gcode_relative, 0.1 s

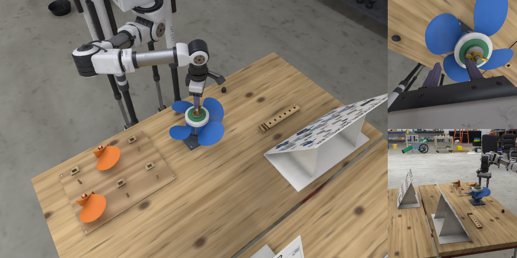R 611 -11 166, 0 0 -100, 70 -71 0, 56. Base. Camera 1177 -410 952, -48 32 -82, 57 82 -1

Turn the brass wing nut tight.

G91 G1 X7.2 Y3.0 Z-0.2 A0.3 B0.3 C0.9 S56.1
